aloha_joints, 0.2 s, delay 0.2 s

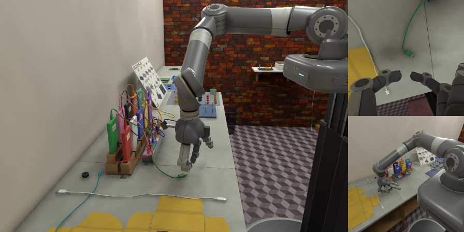R joints 31 84 63 108 111 -79 33, 523 143 865, -3 -6 -100, -42 -91 7, 19, tips 0 -22 158, 30 125 157, 0 20 160, -30 125 157. Torso joints 915. Base. Camera 583 951 1338, 0 -94 -34, -100 1 -1
[0.541, 1.469, 1.104, 1.880, 1.936, -1.374, 0.570, 0.13, 0.000, -0.022, 0.158, 0.030, 0.125, 0.157, 0.000, 0.020, 0.160, -0.030, 0.125, 0.157, 0.915, 0.000, 0.000, 0.000]

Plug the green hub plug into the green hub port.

[0.566, 1.513, 1.133, 1.842, 1.893, -1.425, 0.130, 0.13, 0.000, -0.022, 0.158, 0.030, 0.125, 0.157, 0.000, 0.020, 0.160, -0.030, 0.125, 0.157, 0.909, 0.000, 0.000, 0.000]
